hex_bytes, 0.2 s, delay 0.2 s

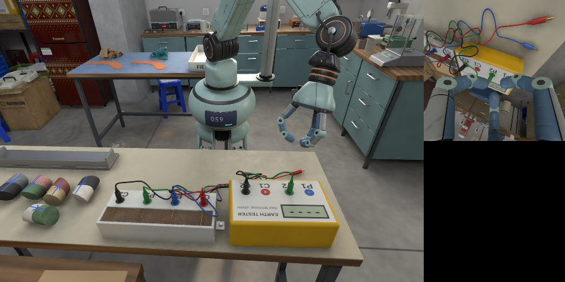R 201 345 488, -28 90 -34, 92 15 -36, 23, tips 0 -20 132, 17 10 133, -17 9 133. Base. Camera 516, -2 56 83, 100 3 0

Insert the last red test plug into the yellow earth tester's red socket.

91378B9336AFA99903E188008287F97D87F07F482B7EF7F3800800800
